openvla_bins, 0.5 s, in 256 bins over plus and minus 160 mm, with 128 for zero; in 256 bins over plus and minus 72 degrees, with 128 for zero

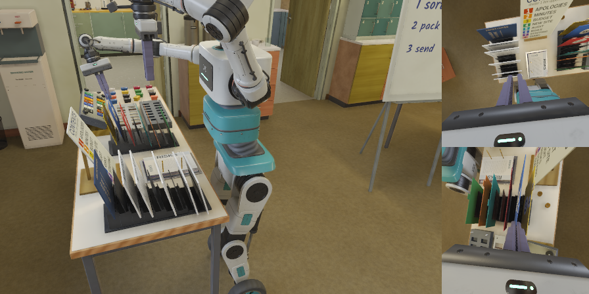R -529 -237 1441, 30 92 24, -92 35 -18, 1. L -221 -223 950, -3 88 48, -35 -46 82, 14. Base. Camera 1540, 3 -87 -49

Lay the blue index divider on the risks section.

137 110 61 115 145 131 0 128 128 128 128 128 128 27 128 128 128
